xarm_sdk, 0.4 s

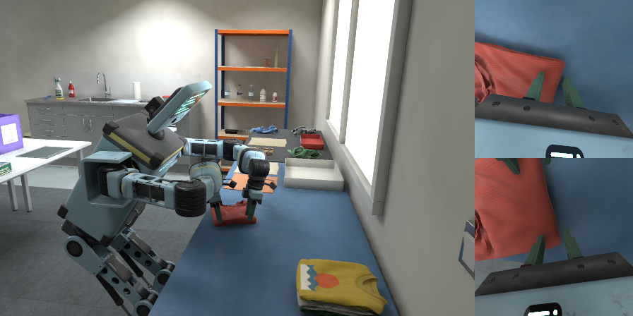R 414 -50 41, 20 6 -98, 31 -95 1, 36. L 531 -3 41, -16 -5 -99, 33 -94 0, 37. Base. Camera 681 -1339 662, -15 95 -27, 99 15 2
right.set_servo_cartesian([413.8, -49.9, 41.4, 179.4, -11.9, 18.4])
right.set_gripper_position(280)
left.set_servo_cartesian([530.5, -3.0, 40.7, -179.8, 9.9, 19.5])
left.set_gripper_position(288)
base.move(0.0, 0.0, 0.0)

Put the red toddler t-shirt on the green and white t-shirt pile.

right.set_servo_cartesian([414.2, -50.1, 19.4, 179.4, -11.9, 18.6])
left.set_servo_cartesian([530.8, -3.2, 19.0, -180.0, 9.8, 19.3])
base.move(0.0, -0.1, 0.0)
